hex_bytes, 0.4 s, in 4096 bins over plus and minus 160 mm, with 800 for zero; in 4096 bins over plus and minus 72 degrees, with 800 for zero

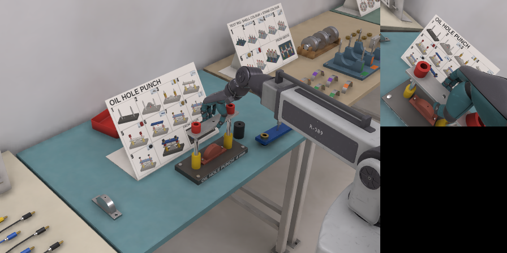R 80 860 1280, -5 100 -5, -81 -1 58, 39, tips 16 21 122, 20 76 123, 4 74 123, -12 71 120, -28 71 108. Base. Camera 1858, 0 57 82, 100 0 0

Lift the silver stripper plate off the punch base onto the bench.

77B8127E47FE7FF80EBDA7E78078028097ED8008008008007FF7ED7F6800800800800800800
